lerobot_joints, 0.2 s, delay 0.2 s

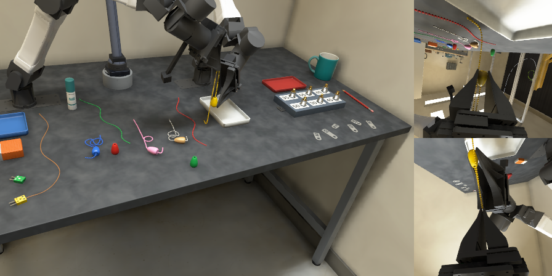R joints 49 30 65 34 53 -26, 349 173 200, -6 86 -51, -100 -7 0, 3. L joints -1 -22 151 0 40 -32, 344 191 84, 52 -75 -41, 83 56 0, 19. Camera 1101 -306 582, -69 44 -57, 46 88 12
{"right_j1.pos": 49.5, "right_j2.pos": 30.0, "right_j3.pos": 65.3, "right_j4.pos": 34.3, "right_j5.pos": 52.7, "right_j6.pos": -26.4, "right_grip.pos": 3, "left_j1.pos": -1.3, "left_j2.pos": -21.9, "left_j3.pos": 151.5, "left_j4.pos": -0.2, "left_j5.pos": 40.1, "left_j6.pos": -32.4, "left_grip.pos": 25}

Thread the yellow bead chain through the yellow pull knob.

{"right_j1.pos": 49.5, "right_j2.pos": 30.0, "right_j3.pos": 65.3, "right_j4.pos": 34.3, "right_j5.pos": 52.7, "right_j6.pos": -26.4, "right_grip.pos": 3, "left_j1.pos": -1.3, "left_j2.pos": -23.0, "left_j3.pos": 151.7, "left_j4.pos": -0.4, "left_j5.pos": 40.6, "left_j6.pos": -32.4, "left_grip.pos": 23}
